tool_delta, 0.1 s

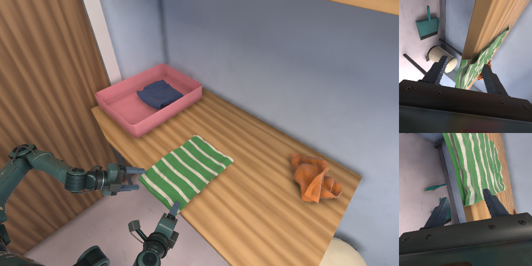R -78 711 301, 21 47 86, 37 -85 37, 68. L -220 713 434, 80 50 33, 38 -85 38, 69. Base. Camera 1475, 1 72 69, 100 -2 0

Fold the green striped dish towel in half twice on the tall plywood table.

R497502505500500500500 L501502506
